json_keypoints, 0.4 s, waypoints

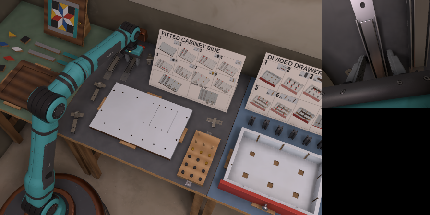R 838 -281 16, 0 0 -100, 20 98 0, 49. Camera -249 -678 1425, 51 11 -85, 21 -98 -1
{"arm": {"points": [837.5, -281.1, 135.7, 831.3, -314.5, 15.6, 844.7, -247.1, 15.9]}}

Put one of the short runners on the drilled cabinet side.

{"arm": {"points": [837.5, -280.7, 138.4, 833.4, -302.0, 18.3, 842.1, -258.4, 18.5]}}
